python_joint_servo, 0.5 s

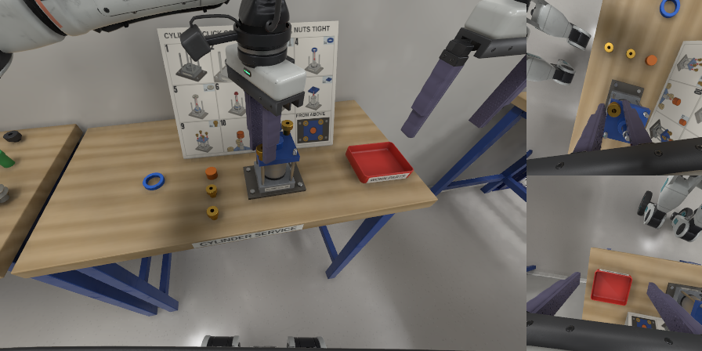R joints 123 54 -104 94 -70 102 -153, 455 -313 197, 0 0 -100, -21 98 0, 128. L joints 106 12 -89 85 -75 95 -161, 447 5 140, 0 0 -100, 82 57 0, 33. Torso joints 279. Base. Head 0 50. Camera 147 1 423, 64 1 -77, 1 -100 0
right.servo_j([2.149, 0.950, -1.817, 1.634, -1.221, 1.780, -2.672])
right.gripper.move(0.128)
left.servo_j([1.842, 0.207, -1.557, 1.481, -1.308, 1.665, -2.811])
left.gripper.move(0.033)
torso.move(0.279)
base.move(0.000, 0.000, 0.000)
head.move(0.008, 0.878)

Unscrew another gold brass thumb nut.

left.servo_j([1.841, 0.206, -1.555, 1.481, -1.309, 1.667, -2.832])
left.gripper.move(0.000)
